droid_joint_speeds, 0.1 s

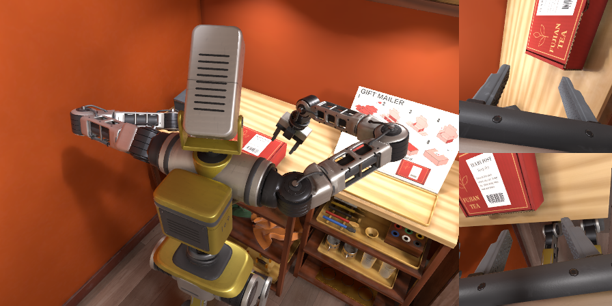R joints 105 41 -105 110 -75 62 -106, 421 -78 194, 5 34 -94, -15 -93 -34, 70. L joints 37 83 -57 142 26 -44 -23, 418 221 179, 77 -30 -56, -57 9 -82, 70. Torso joints 401. Base. Camera -528 -335 1036, 66 33 -67, 44 -90 -2

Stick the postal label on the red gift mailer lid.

done
